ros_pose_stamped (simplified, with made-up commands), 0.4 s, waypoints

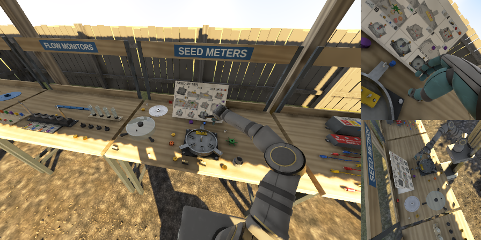R 659 64 127, 11 0 -99, 99 -13 11, 28, tips 13 19 105, 20 59 105, 5 60 105. Base. Head 11 41. Camera 23 174 669, 74 14 -66, 18 -98 0
pose: {position: {x: 0.6586, y: 0.0644, z: 0.1272}, orientation: {x: 0.749, y: 0.660, z: 0.042, w: 0.036}}
gripper: {position: 0.0280}
thumb: {thumb_x: 0.0128, thumb_y: 0.0188, thumb_z: 0.1046}
index: {index_x: 0.0198, index_y: 0.0589, index_z: 0.1047}
middle: {middle_x: 0.0049, middle_y: 0.0598, middle_z: 0.1051}
base: {forward: 0.0000, left: 0.0000, turn_left: 0.000}
head: {pan: 0.186, tilt: 0.716}

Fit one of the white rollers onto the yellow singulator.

pose: {position: {x: 0.7057, y: -0.0425, z: 0.0471}, orientation: {x: 0.818, y: 0.575, z: 0.017, w: 0.020}}
gripper: {position: 0.0282}
thumb: {thumb_x: 0.0128, thumb_y: 0.0187, thumb_z: 0.1047}
index: {index_x: 0.0198, index_y: 0.0589, index_z: 0.1057}
middle: {middle_x: 0.0049, middle_y: 0.0599, middle_z: 0.1047}
base: {forward: -0.0002, left: -0.0001, turn_left: 0.000}
